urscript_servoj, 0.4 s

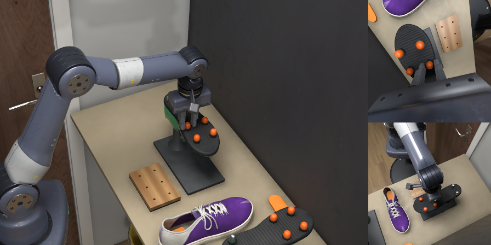R joints -25 35 64 0 80 -84, 525 218 214, 0 0 -100, -94 -33 0, 25. Torso joints 553. Camera 377 -1030 1442, 8 71 -70, 100 -7 4
servoj([-0.4371, 0.6169, 1.1188, 0.0006, 1.4048, -1.4706])
rq_move(198)
set_torso([0.553])

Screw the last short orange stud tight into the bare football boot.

servoj([-0.4390, 0.6192, 1.1147, -0.0001, 1.4093, -1.9826])
rq_move(255)
